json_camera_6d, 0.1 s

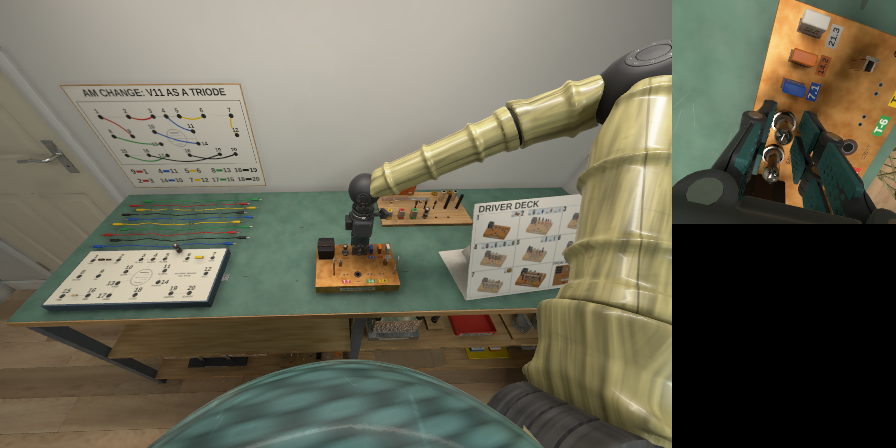R 77 74 778, 0 71 71, 3 71 -71, 27. Base. Camera 681, 0 -71 -71
{"arm": {"position": [0.077, 0.074, 0.778], "rotation": [1.000, -0.022, 0.016, 0.027, 0.707, -0.706], "gripper": 0.027}, "base": [0.000, 0.000, 0.000]}

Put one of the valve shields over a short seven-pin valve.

{"arm": {"position": [0.078, 0.059, 0.767], "rotation": [1.000, -0.021, 0.016, 0.026, 0.707, -0.706], "gripper": 0.027}, "base": [0.000, 0.000, 0.000]}
